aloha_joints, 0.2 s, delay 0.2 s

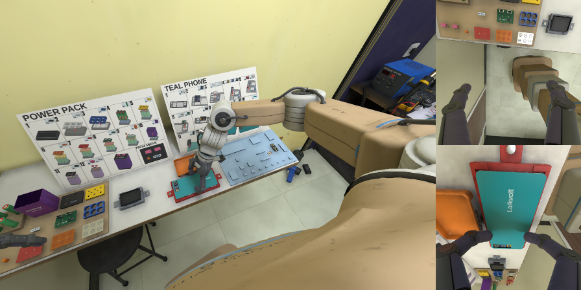R joints 65 28 -85 87 -61 -11 -31, 400 -117 33, 6 37 -93, -99 15 0, 48, tips 0 -33 130, 0 32 131. L joints 131 43 -129 124 -67 19 -105, 329 308 235, 0 0 -100, 0 -100 0, 126, tips 0 75 146, 0 -74 147. Torso joints 554. Base. Head -30 50. Camera 86 -39 619, 55 -33 -77, -51 -86 0
[2.295, 0.759, -2.245, 2.171, -1.171, 0.330, -1.835, 1.00, 0.000, 0.075, 0.146, 0.000, -0.074, 0.147, 1.137, 0.489, -1.486, 1.513, -1.058, -0.200, -0.549, 0.38, 0.000, -0.033, 0.130, 0.000, 0.032, 0.131, 0.554, 0.000, 0.000, 0.000, -0.531, 0.868]

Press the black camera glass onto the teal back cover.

[2.295, 0.759, -2.245, 2.172, -1.171, 0.329, -1.834, 1.00, 0.000, 0.075, 0.146, 0.000, -0.074, 0.147, 1.148, 0.496, -1.488, 1.515, -1.072, -0.186, -0.566, 0.39, 0.000, -0.033, 0.130, 0.000, 0.032, 0.130, 0.554, 0.000, 0.000, 0.000, -0.531, 0.868]
